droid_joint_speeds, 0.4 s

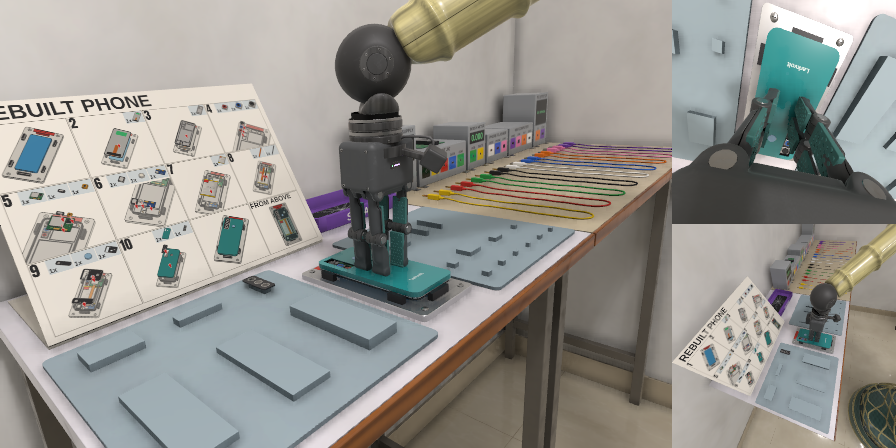R joints 141 24 37 103 -45 -63 46, 724 -122 923, 0 0 -100, 3 100 0, 24. Torso joints 442. Camera 370 319 1140, 67 -69 -29, -73 -68 -7

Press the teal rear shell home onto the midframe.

[0.02, -0.03, 0.06, -0.09, 0.05, -0.10, -0.02, 0.79, 0.000]
